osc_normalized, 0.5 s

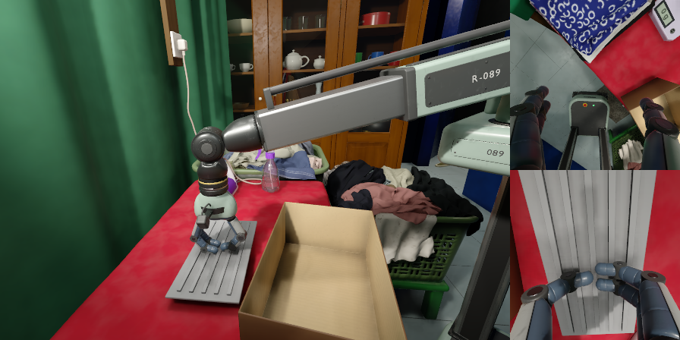R 558 -553 29, 0 0 -100, 70 -71 0, 2, tips 0 -11 130, 12 8 131, -12 8 131. L 669 -40 281, 0 0 -100, 0 -100 0, 126, tips 0 75 145, 12 -74 147, -12 -74 147. Camera 774 -126 386, -57 -75 -34, -79 61 -4

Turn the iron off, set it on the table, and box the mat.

[-0.002, 0.000, 0.571, 0.000, 0.000, 0.000, 1.00, 0.000, 0.008, 0.001, 0.000, 0.000, 0.000, 0.000, 0.000, 0.000, 0.000, 0.000, 0.000, 0.000, 0.000, 0.000, -1.00, 0.000, 0.000, 0.000, 0.000, 0.000, 0.000, 0.000, 0.000, 0.000]
